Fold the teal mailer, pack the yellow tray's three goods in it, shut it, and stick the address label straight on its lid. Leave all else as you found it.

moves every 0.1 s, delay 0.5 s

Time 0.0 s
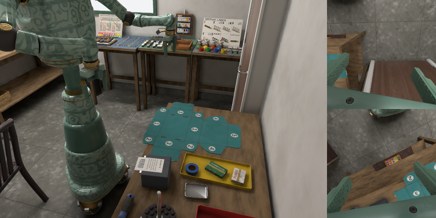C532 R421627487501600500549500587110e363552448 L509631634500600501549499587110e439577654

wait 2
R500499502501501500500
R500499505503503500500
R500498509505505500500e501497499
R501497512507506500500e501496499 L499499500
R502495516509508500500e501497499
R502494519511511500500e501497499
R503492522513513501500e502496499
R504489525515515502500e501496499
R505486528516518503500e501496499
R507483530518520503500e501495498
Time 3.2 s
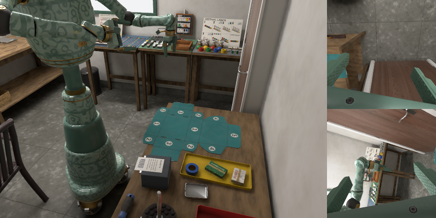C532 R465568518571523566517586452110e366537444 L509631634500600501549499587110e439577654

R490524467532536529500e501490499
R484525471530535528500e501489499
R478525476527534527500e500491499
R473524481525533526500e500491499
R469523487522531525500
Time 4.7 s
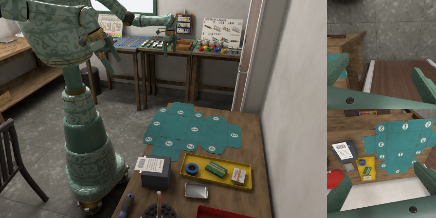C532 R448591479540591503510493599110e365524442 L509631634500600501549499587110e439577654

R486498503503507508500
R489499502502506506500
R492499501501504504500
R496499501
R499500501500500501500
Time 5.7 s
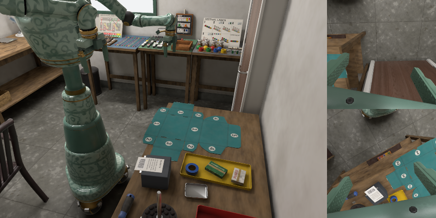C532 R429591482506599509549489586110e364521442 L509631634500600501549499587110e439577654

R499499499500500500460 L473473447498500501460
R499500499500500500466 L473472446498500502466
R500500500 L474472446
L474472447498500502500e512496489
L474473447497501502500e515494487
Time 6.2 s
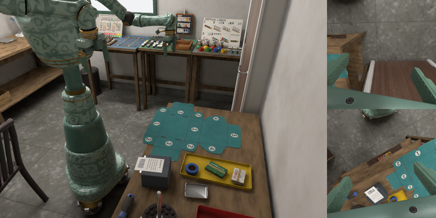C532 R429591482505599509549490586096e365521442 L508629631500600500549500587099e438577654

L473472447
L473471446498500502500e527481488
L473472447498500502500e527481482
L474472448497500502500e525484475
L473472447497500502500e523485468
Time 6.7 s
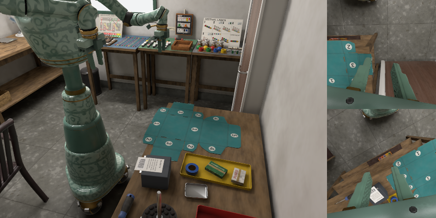C532 R429591482505599509549490586036e365521442 L494615604499600498549503587036e441577650

L473472446e525479465
L475473450498500501500e522477465
L484482468
L493493488
L498499499499500501500
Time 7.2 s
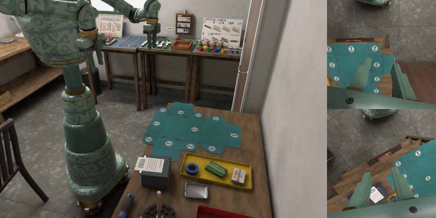C532 R429591482505599509549490586036e365521442 L481601576497600494549507587036e453570641

hold
hold
hold
hold
R499499499 L499499499
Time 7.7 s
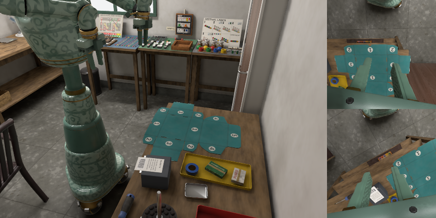C532 R429592482505599509549490586036e365521442 L471591556496600492549509587036e462562628

R499499500
hold
hold
hold
B501500501
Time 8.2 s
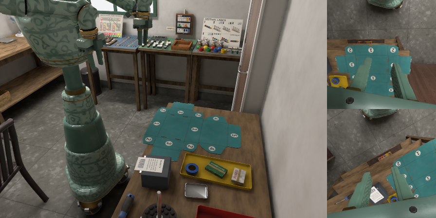C532 R429591482505599509549490586036e365521442 L471591556495599491549510586036e461562628

B503500503
B506501505
B510501508
B514502511
B517502514
B519503516
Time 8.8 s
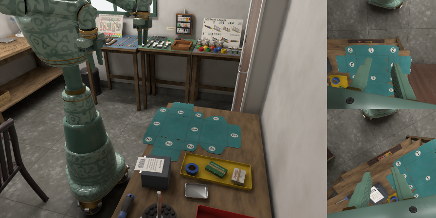C532 R429591482505599509549490587036e365521442 L471591556495599491549510587036e462562628

B521503518
B524503520
B526503522
L501500500 B527503523
B527504523
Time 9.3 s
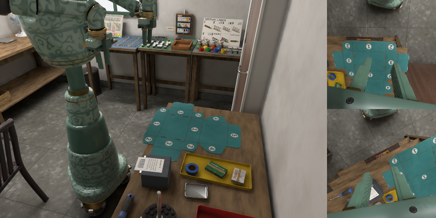C532 R439591482505599509546490588036e374521440 L478591558495599491546510588036e465562629

B528504523
B528504523
B528504523
B527504523
B525503522
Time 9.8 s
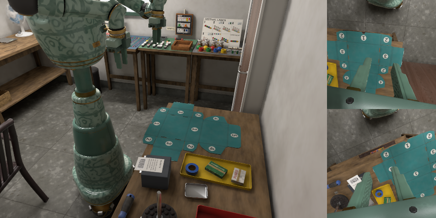C532 R458591483504599510539490592036e396521437 L491591562496599491539510592036e472562632

B523503520
B521503518
B519502515
B516502513
B513502511
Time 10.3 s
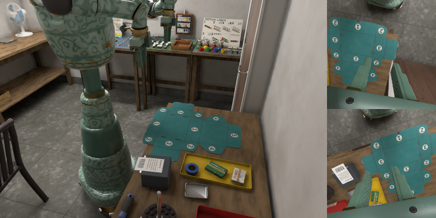C532 R479591487503599510531490595036e421521435 L505591569497599490531510595036e481562636

B510501508
B507500505
hold
hold
hold
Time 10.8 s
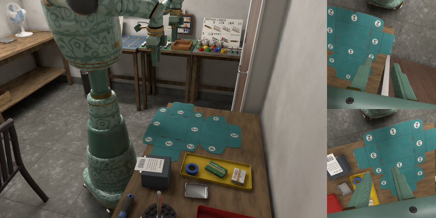C532 R493591491502599510525490596036e440521435 L514591573497599490525510596036e486562640

hold
hold
hold
hold
hold
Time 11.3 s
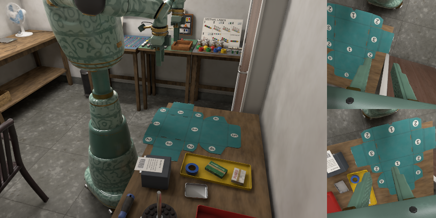C532 R496591491502599510524490597036e445521436 L516591574498599490524510597036e488562641

hold
R499501500 L499501500e502498502
R500505500 L500505500e504495506
R500509500e500510500 L500509501e506494508
R500512500e500514500 L500512501e505498508
R499516500e500518499 L499516500e505503506
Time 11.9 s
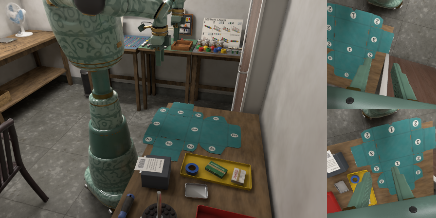C532 R496591491502599510524490597036e445521436 L516591574498599490524510597036e488562641

R499519500e500521500 L500519500e505507506
R499523501e501524500 L500523500e504511505
R500526501e501525500 L500526500e503513504
R500526500e501525500 L499526500e502514504
R500523500e501523499 L499522500e502515503
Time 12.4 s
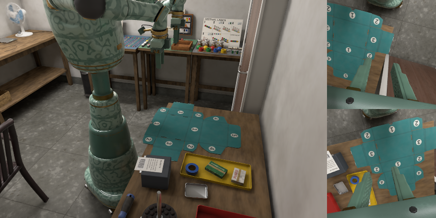C532 R496595491502599510524490597036e445525435 L516595574498599490524510597036e490560643

R500520500e501521499 L500519500e503515502
R500520500e501521499 L500520501e503516502
R500520500e501522499 L500521501e503516502
R500521500e501522499 L499522500e503516502
R499522500e501523499 L499522500e503517501
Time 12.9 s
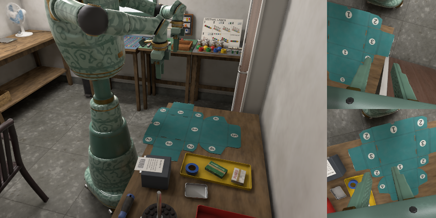C532 R496608491502599510524490597036e445537435 L516608574498599490524510597036e491566646

R499521500e501522499 L500521500e503517501
R499520500e501522499 L500519500e503517501
R500521500e502522499 L500520500e503517501
R500521501e502522499 L499521500e503517501
R499520501e502521499 L499521500e503517501
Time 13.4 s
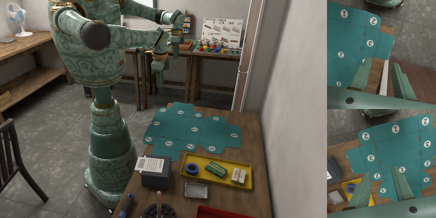C532 R496619491502599510524490597036e446549435 L516619574498599490524510597036e493574647

R499519500e502521498 L500520500e503517501
R499522499e502522498 L500521501e503518501
R500522500e502522498 L500521501e503518501
R500520500e502522499 L500520500e504517501
R500520500e502522498 L499521500e504518501
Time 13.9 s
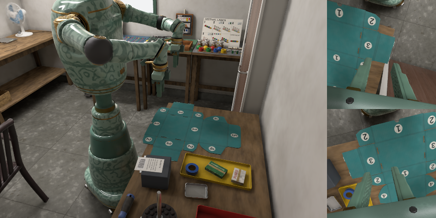C532 R496631491502599510524490597036e446560434 L516630574498599490524510597036e494584648

R499522500e503523498 L499522500e504519501
R499521500e503523498 L500521500e504519501
R500520500e503522498 L500520500e504518501
R500521500e503522498 L499521500e504518501
R499521500e503522498 L499521500e505518501
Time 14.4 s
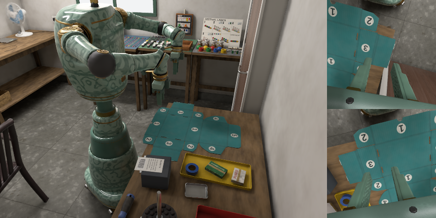C532 R496642491502599510524490597036e447572433 L516641574498599490524510597036e496593649

R499522500e503523498 L500521500e505519501
R500522500e504524498 L500522500e505519501
R500522500e504524498 L500522500e505519501
R500521500e504523497 L500521501e505519501
R500521500e504523497 L499521501e505519501
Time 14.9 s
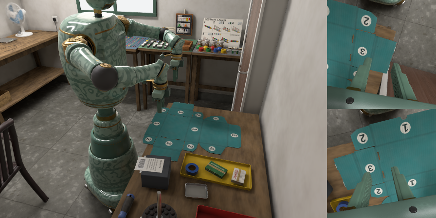C532 R496653491502599510524490597036e448584432 L516653574498599490524510597036e498603649

R499521501e504523497 L499521500e506518501
R499519501e504523497 L499519500e507517501
R500515500e504521496 L500515500e507515501
R500511500e503515497 L500512500e506511501
R499508500e502509499 L499508500e503505500
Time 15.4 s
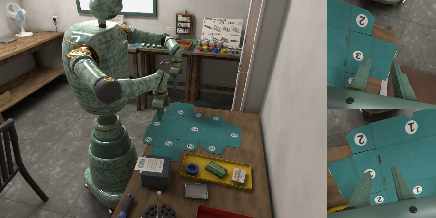C532 R496665491502599510524490597036e450596431 L516665574498599490524510597036e501613650

Re501505500 Le501500500
hold
hold
hold
hold
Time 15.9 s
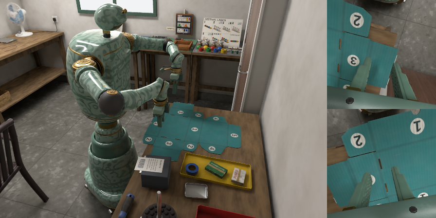C532 R496674491502599510524490597036e452607429 L516674574498599490524510597036e504621651

hold
R489508489 L489509488
R478515478 L478518476
R472518472 L473522469
R475516474 L475519471
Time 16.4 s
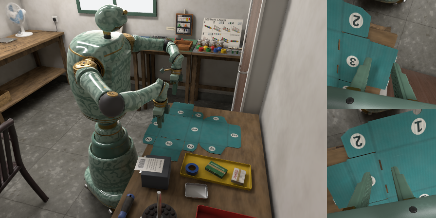C532 R496675491502599510524490597036e452608429 L516675574498599490524510596036e504621651

R484510485 L484512483500501500500
L494504494
hold
hold
hold
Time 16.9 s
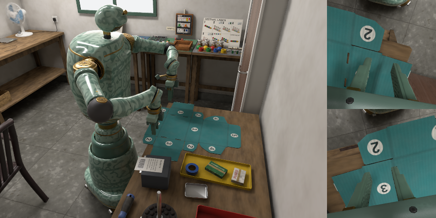C532 R487681482503599510524490597036e442611424 L508682564498599490524510597036e507625644

hold
L499500501
hold
L500500501
L500500501
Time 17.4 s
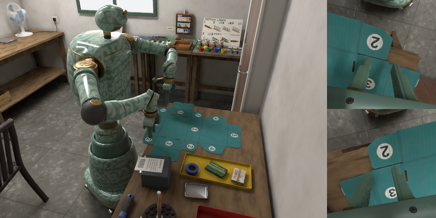C532 R485682480502599510524490597036e437612421 L505684562498599490525510596036e508628639

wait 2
R497514499 L498512499
R495527498 L497524499
R495528498501501500500 L496526499
R497521499 L497521499
R498515500 L498516499
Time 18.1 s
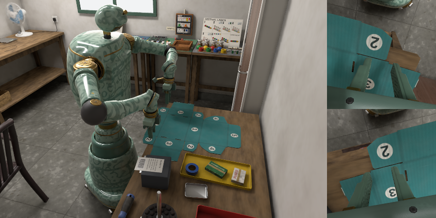C532 R485682480502599510524490597036e437612421 L505684562498599490525510596036e508628640

R499511500 L499511500
R500506500 L500506500
hold
hold
R500503501 L500503500
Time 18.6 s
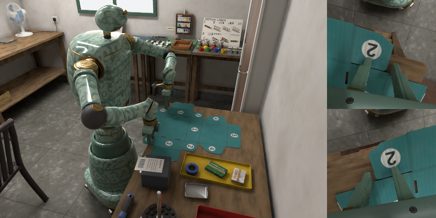C532 R483694479503599511525489596036e436617422 L504694561497599490525510596036e506634639

R500502502 L499502498
R500502505 L498502495
R501502508501499500500 L498502493
R501501508 L498501493
R501500505 L499500495
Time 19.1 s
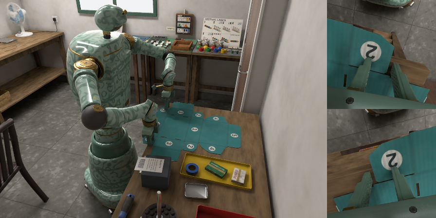C532 R483695479503599510525490596035e436618422 L504696561498600490525510596036e506635638

R501494503502500500500 L499494497498500501500
R501488504504500499500 L499488496496500501500
R502481507508500498500 L498481494492500502500
R502477510511500497500 L497477491489500503500
R502478514510500497500 L496478487490500503500
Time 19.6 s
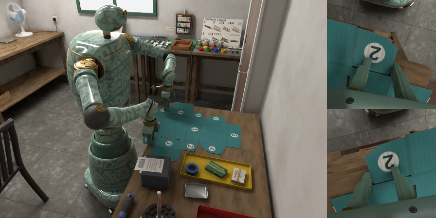C532 R484695481503600509524491597037e438618423 L503696560498600491525509596037e507635636

R503482517507500498500 L495481484493500502500
R504485520503500500500 L494484481497500501500
R505487524500500501500 L493487477500501500500
R506490527 L492491474
R507495529502499500500 L492495472
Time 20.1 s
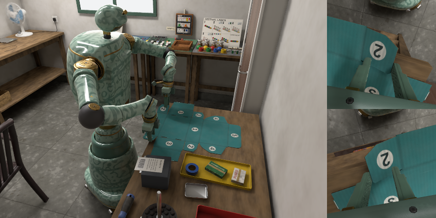C532 R484687482505598518524481595037e434616421 L503688558495598482524519595037e506633640

R507500529505499499500 L492500471496500502500e502510478
R507505528508500499500 L492504471493500502500
R506510527510500498500 L492510473491500503500
R506515525510500498500 L493515475490500504500
R505520521510500498500 L494520479490500503500
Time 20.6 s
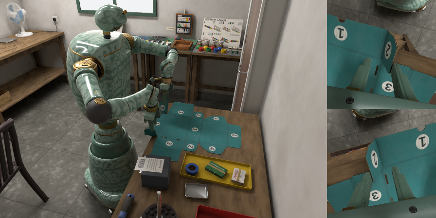C532 R487678492505598518524481595036e441612423 L501679548496598481525519595036e511628632

R504518518510500498500 L495518482490500502500
R502518513509500498500 L495517488491500502500
R501519509508500498500 L497518492492500502500
R501516504506500498500 L499516496494500502500
R501511503 L501512500496500501500
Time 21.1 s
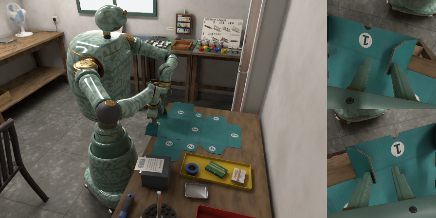C532 R490681506508595531523468592036e448616427 L497682535492595469523532592036e510634623

R506506509e509503506 L506507509
R513505518e520503512 L513505517
R517505523 L517504522
R517504523 L517504523
R514504519501500500500 L514504518
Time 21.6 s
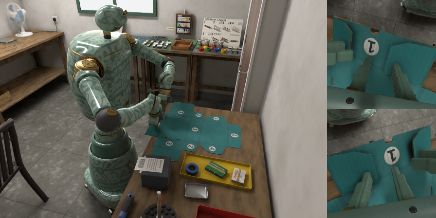C532 R491690511511589544522455587036e446625428 L496691530489590457523545587036e505645625

R510501514 L511501514
R506485504 L509485513500499500500
R505469492 L511469514
R514467474497500500500 L525467518504500499500
R524478458492500502500 L541478524509500498500
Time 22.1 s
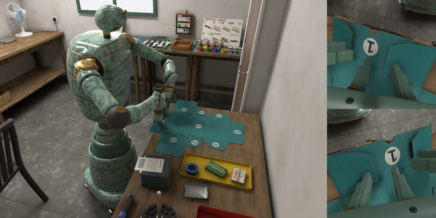C532 R498690520511589543522455587035e455626434 L502691538489589456523546586035e503645634

R526490446490500503500 L548490534512500497500
R518498441489500503500 L545499544512500497500
R509503438489500503500 L538503550511500497500
R506505437489500503500 L535506552511500497500
R504509438489500503500 L534508552511500497500
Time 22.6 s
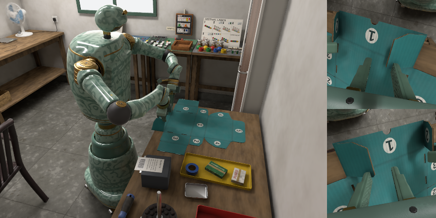C532 R503680515511591541522458588036e456621434 L511681547490591459522542588036e505637640

R503512441489500503500 L532511550510500497500
R500520453491500502500 L523519541509500498500
R498526467493500501500 L514527530507500498500
R498520482495499501500 L506520516e496511502
L501507506502500499500
